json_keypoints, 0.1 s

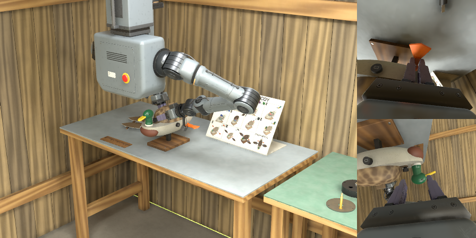R 217 11 1022, 1 90 -43, -100 1 0, 53. L 451 226 923, 0 -37 -93, 100 0 0, 13. Base. Camera -1675 -1798 1941, 70 63 -34, 67 -75 -1
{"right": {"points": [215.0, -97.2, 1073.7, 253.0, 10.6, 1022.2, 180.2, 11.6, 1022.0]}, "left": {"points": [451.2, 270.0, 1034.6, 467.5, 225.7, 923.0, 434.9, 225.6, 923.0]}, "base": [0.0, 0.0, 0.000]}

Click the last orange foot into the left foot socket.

{"right": {"points": [214.9, -97.5, 1073.8, 252.9, 10.4, 1022.3, 180.1, 11.3, 1022.0]}, "left": {"points": [451.7, 266.5, 1034.5, 461.8, 222.2, 923.0, 441.8, 222.1, 923.0]}}
